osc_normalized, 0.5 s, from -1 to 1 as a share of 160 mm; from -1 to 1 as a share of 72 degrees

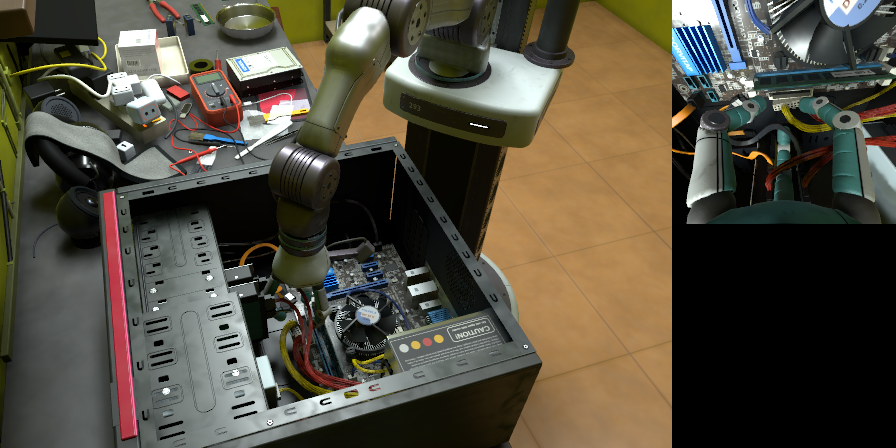R 557 -23 58, 10 -1 -99, 98 20 10, 38, tips 0 -27 123, 21 12 123, -22 13 123. Camera 1011 258 745, -64 -32 -70, -46 89 1

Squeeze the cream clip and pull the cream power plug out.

[-0.038, 0.027, 0.209, 0.008, 0.074, 0.006, 0.13, 0.000, -0.037, 0.000, 0.031, 0.020, 0.000, -0.036, 0.017, -0.004]
